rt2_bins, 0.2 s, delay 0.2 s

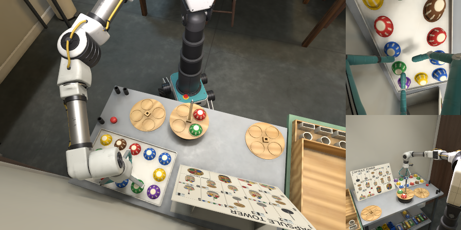R 612 -483 42, 0 0 -100, -17 99 0, 50, tips 0 -31 170, 27 16 171, -28 15 171. Base. Camera 764 -328 879, -40 10 -91, 27 96 -1

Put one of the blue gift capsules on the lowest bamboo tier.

0 129 120 125 128 128 119 182 128 128 128 128 128 128 128 128 128 128 128 128
